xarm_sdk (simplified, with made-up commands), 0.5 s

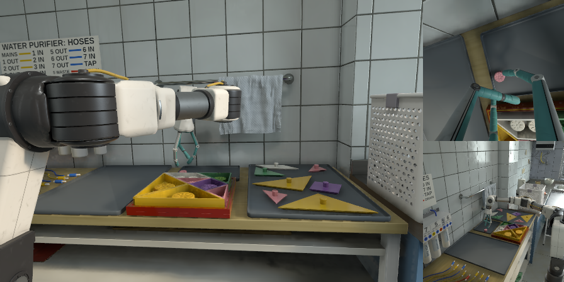R 737 -185 69, 17 17 -97, -68 -70 -24, 66, tips 0 53 155, 27 16 200, -29 17 200. Base. Camera -361 -464 324, 98 13 -15, 12 -99 -4
arm.set_servo_cartesian([736.5, -185.3, 69.3, -166.1, -0.1, -44.2])
arm.set_gripper_position(321)
arm.move_thumb(0.0, 53.2, 154.6)
arm.move_index(27.1, 15.9, 199.7)
arm.move_middle(-29.1, 17.0, 199.6)
base.move(0.0, 0.0, 0.0)

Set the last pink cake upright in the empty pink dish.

arm.set_servo_cartesian([736.5, -185.7, 33.7, -166.0, 0.0, -44.3])
arm.move_thumb(0.0, 52.9, 154.8)
arm.move_index(26.9, 15.8, 199.7)
arm.move_middle(-28.7, 17.4, 199.5)
base.move(0.0, -0.1, 0.0)
